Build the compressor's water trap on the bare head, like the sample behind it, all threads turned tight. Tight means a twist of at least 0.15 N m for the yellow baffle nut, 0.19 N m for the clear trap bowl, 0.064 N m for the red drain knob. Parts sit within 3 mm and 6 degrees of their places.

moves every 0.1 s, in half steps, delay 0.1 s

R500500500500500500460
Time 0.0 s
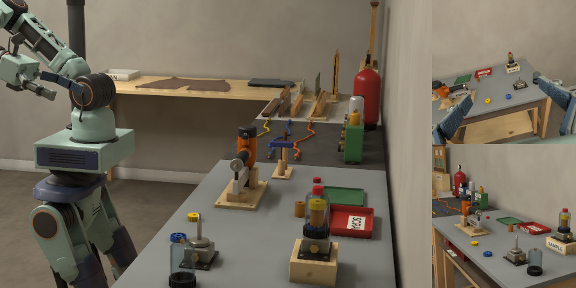C513 R404566668590535473473495404138e338519772

R507496498501500501460
R515492495502502504460
R535492489503504508460
R556494482505508513460
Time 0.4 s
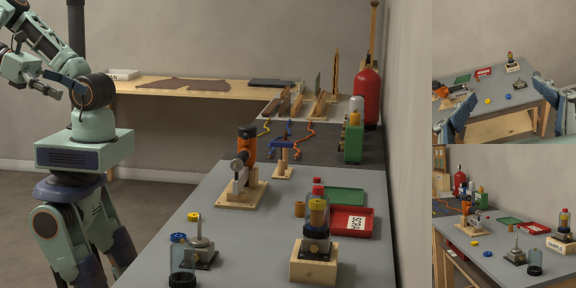C513 R408565667588539472471496404108e341516771

R579500475506510514467
R593512472508510518500
R601524469509512520500e560446460
R602532468509512520500
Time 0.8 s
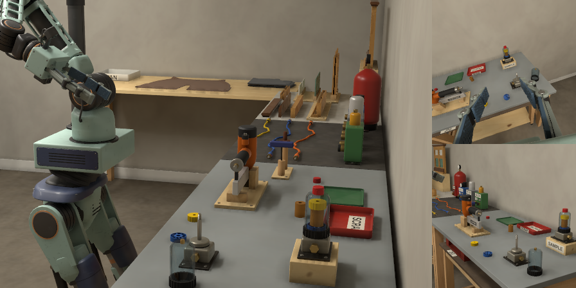C513 R427567660579552468465497407075e354504764

R598540469509512520500
R597548471509512520500
R593556472510512518500e585460437
R587560472510512518500e586468433
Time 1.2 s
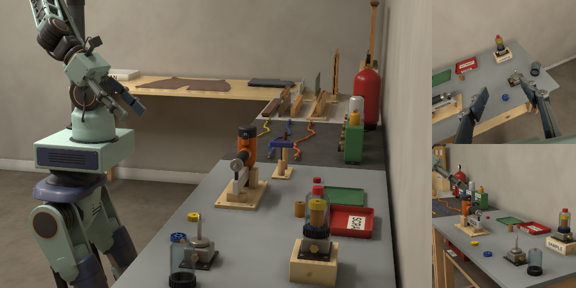C513 R448577654568566467457498410075e372493751

R572554477507512515500e581476444
R549540486506508511500e570484464
R531532491504506507500e570488478
R527530489504506507500e590488489
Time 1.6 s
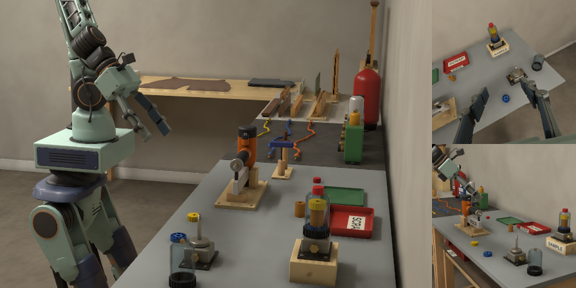C513 R459587650559573467452499412075e389489742

R528526491504504507500e633490505
R535536489504506510500e677502508
R548562485507508513500e692524492
R550588482510510515500e671542475
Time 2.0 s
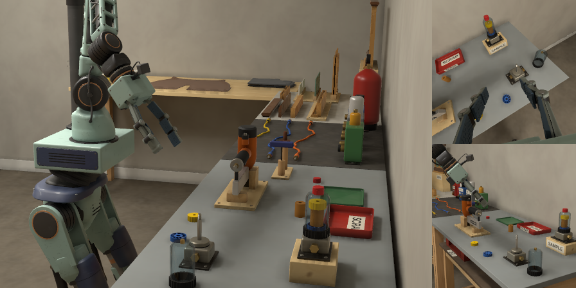C513 R467596648552579467448499415075e424490742

R546596483512512517500
R538596489512512517500
R527594495512512517500
R517582497510510512500
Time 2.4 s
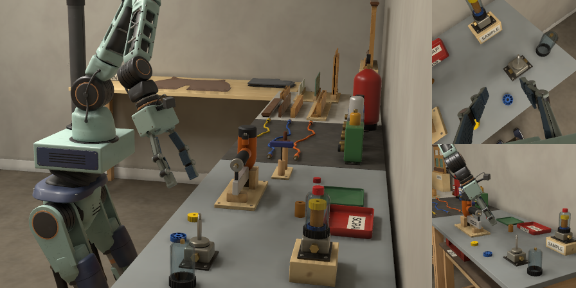C513 R476618645538588472441500420075e452503735

R508556497506506508500
R503536500503504506500
hold
R500502500
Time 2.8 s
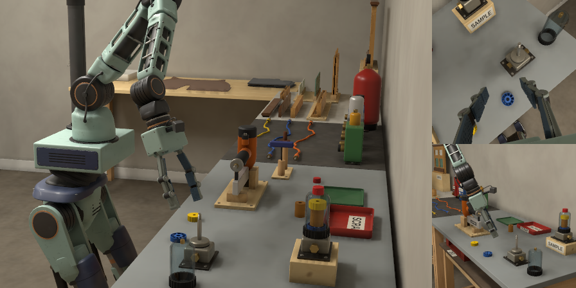C513 R477626645533590473438500422075e459508732

R500500500500500500500
hold
R500500500
R499502501500500500481
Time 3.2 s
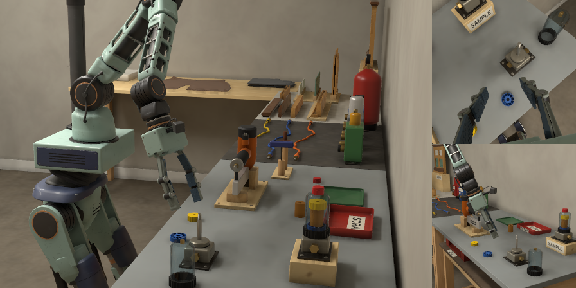C513 R477626645533591473438500422075e459508732

R496510504
R493522507
R489538514e512514490
R485554519
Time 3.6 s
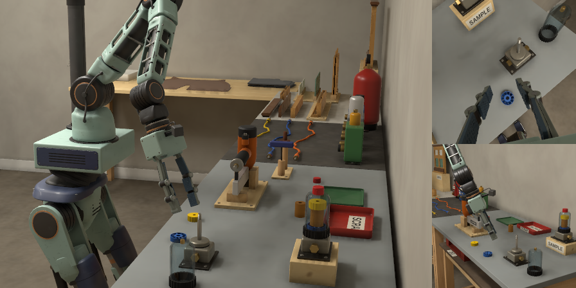C513 R476631646533590473438500422056e460509731

R485566522
R483566517
R488558513
R495544509
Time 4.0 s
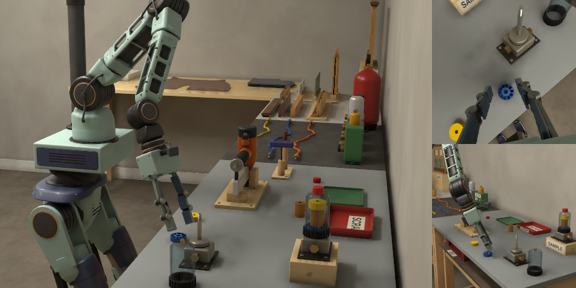C513 R473645650533590473438500422056e464515725

R497526503
R499514501
hold
hold
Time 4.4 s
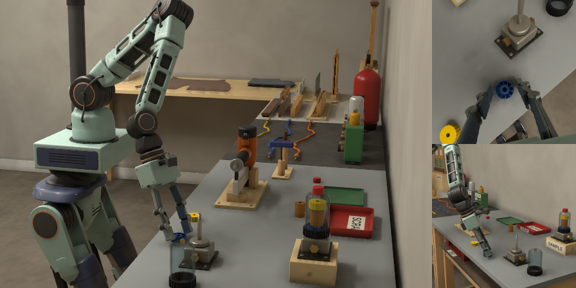C513 R472649651533591473438500422056e466518724

R500500500501500501481
hold
hold
hold
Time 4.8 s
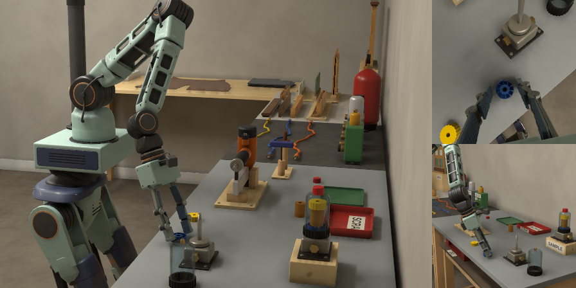C513 R472649651533591474438500422056e466518724

hold
R500498500
R500490500
R501480499
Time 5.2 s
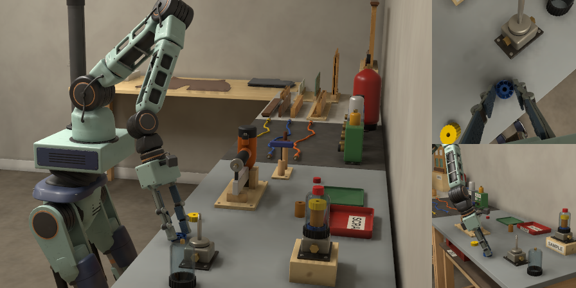C513 R472649651533591474438500422041e466518724

R503460494500502500495e484476520
R505440489e474464528
R509418479500502500500e467458529
R513408466e471464528
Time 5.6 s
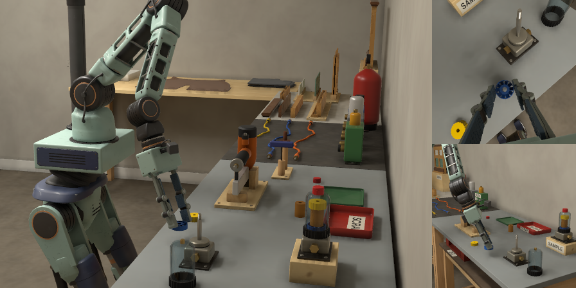C513 R473635648532591473437500423041e460510729

R520414450500502500500e486484517
R525422436500504500500e500500503
R528442430500504500500e514516486
R529458429
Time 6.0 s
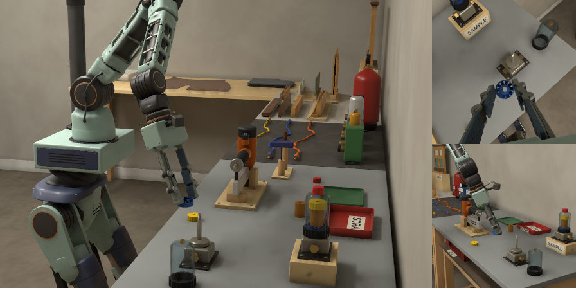C513 R478619635531591473435500424041e460510730

R524474440499502499500
R516486457
R509496479
R503500494
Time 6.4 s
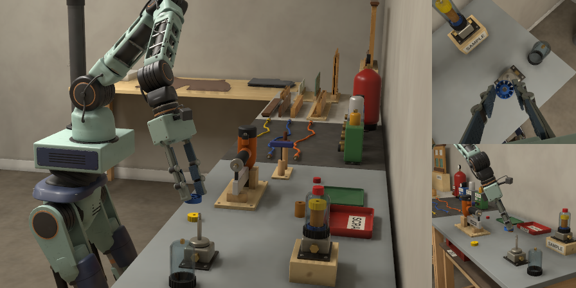C513 R482615626532591473434500424041e462514725

hold
hold
R504500493
R510500484
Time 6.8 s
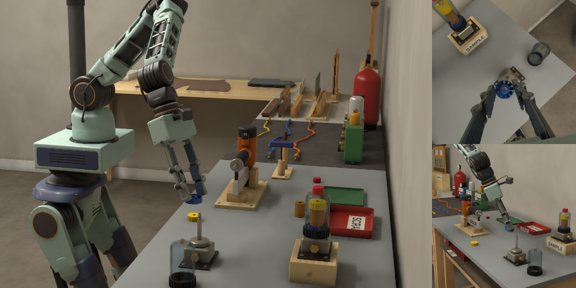C513 R482615626532591473434500424041e462514725

R512500476500502500500
R514500474
R512504476
R509510481
